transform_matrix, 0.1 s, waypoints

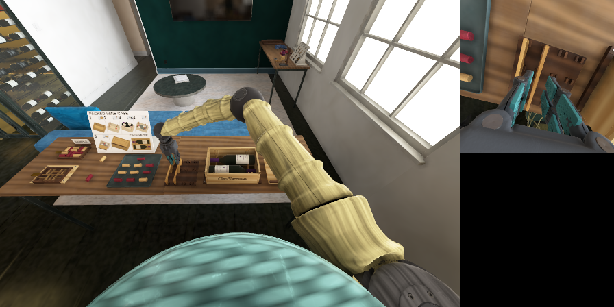R 799 216 119, 1 0 -100, -16 -99 0, 27. Base. Head -10 47. Camera 129 -14 843, 67 -12 -73, -18 -98 0
matrix: 0.987 -0.162 0.010 0.799 -0.162 -0.987 -0.004 0.216 0.010 0.002 -1.000 0.119; gripper: 0.027
base: 0.000 0.000 0.000
head: -0.176 0.821

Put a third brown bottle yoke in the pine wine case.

matrix: 0.986 -0.166 0.007 0.798 -0.166 -0.986 0.000 0.216 0.007 -0.001 -1.000 0.114
base: 0.000 0.000 0.001
head: -0.178 0.822
